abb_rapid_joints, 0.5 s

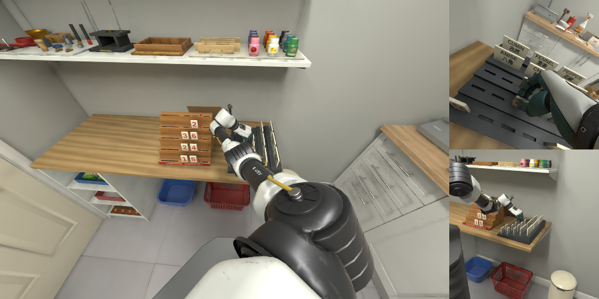R joints 47 27 30 -24 -89 125, 455 -631 80, 12 -23 -96, -77 -64 5, 8, tips 15 36 124, 24 60 125, 6 58 126, -10 40 66, -21 39 59. Torso joints 441. Base. Head -45 46. Camera 50 -62 686, 49 -49 -72, -70 -71 0
MoveAbsJ [47.1,27.3,30.4,-23.5,-89.3,125.0], vmax, fine, tool0;
g_MoveTo 8.3;
Set_thumb [14.7,35.5,124.4];
Set_index [24.1,59.7,125.0];
Set_middle [6.4,57.8,125.6];
Set_ring [-9.8,40.2,65.8];
Set_little [-21.5,39.3,59.4];
Set_torso [441.4];
Set_base [0.0,0.0,0.0];
Set_head [-44.8,45.7];

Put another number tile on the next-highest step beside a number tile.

MoveAbsJ [47.7,27.0,28.1,-23.9,-87.7,125.8], vmax, fine, tool0;
g_MoveTo 1.5;
Set_thumb [14.7,37.1,123.8];
Set_index [23.7,52.0,125.2];
Set_middle [6.5,54.5,125.0];
Set_ring [-9.8,40.3,65.6];
Set_little [-21.4,39.5,59.3];
Set_base [0.0,-0.1,0.0];
Set_head [-44.6,45.7];
